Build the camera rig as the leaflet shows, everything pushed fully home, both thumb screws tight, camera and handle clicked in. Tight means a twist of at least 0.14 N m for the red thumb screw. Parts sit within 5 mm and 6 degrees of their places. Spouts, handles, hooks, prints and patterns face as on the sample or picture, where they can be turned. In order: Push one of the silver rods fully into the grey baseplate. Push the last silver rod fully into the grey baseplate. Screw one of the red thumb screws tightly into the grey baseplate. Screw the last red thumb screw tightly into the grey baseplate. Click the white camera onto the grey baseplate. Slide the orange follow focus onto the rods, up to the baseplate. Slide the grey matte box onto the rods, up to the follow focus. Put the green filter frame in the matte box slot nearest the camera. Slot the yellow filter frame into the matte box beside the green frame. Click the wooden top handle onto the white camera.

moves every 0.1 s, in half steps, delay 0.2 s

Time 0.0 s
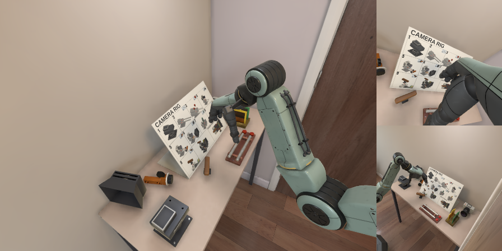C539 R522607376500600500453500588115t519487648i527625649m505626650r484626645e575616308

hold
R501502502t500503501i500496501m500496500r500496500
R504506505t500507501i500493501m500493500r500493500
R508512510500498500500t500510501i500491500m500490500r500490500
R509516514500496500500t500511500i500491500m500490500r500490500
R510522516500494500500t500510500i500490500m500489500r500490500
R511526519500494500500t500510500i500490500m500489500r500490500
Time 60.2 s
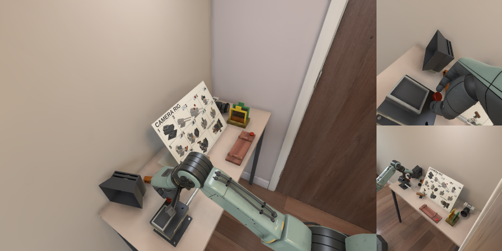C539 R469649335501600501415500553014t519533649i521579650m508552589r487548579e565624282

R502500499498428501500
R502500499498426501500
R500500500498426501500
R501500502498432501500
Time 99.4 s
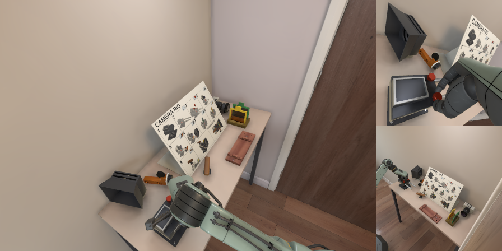C539 R480649327500600500476500597006t514538648i524571650m508554576r487552567e565628271

hold
Rt512520494i499481493
Rt502506499i496493498
R495500498t498500500i497500500
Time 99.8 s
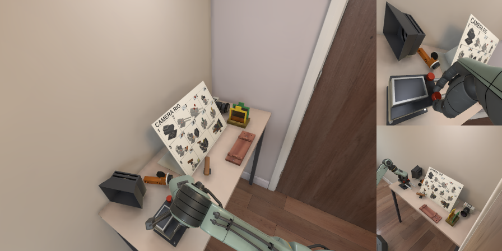C539 R481649328500600500477500597005t516538648i529571650m508554576r487552567e565628271

Rt500499500i500501500
hold
Rt502499499i500500499
Rt501497499i500502499
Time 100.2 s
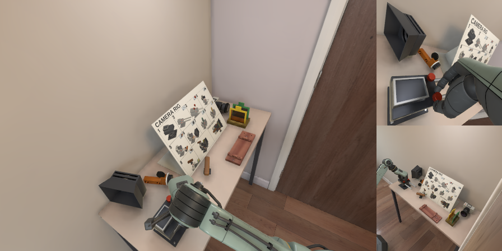C539 R480649327500600500477500597008t513537648i525573651m508554576r487552567e565628271

Rt501495500i500503499
Rt500497501i499503500
Rt501499500m500499502r500499502
Rt503501501i498502501m500499507r500498506
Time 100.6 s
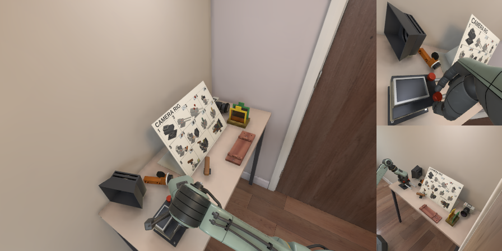C539 R480649327500600500477500597012t514534647i525576650m508554576r487552567e565628271

R500500500500494500500t504501500i498501500m500498509r500499506
R500500500500484500500i497501500m500499509r500499507
R502500499500470500500t502500500m500500506r500499506
R502500499500454500500m500500503r500498505
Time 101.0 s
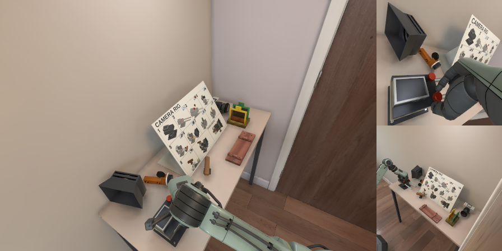C539 R480649327500600500475500597013t517533648i522579650m508552582r487550572e565628271

R501500502500440500500m500501502
R501500502500430500500m500500502
R500500500498426501500r500500501
R500498500498424501500t501500500m500500501
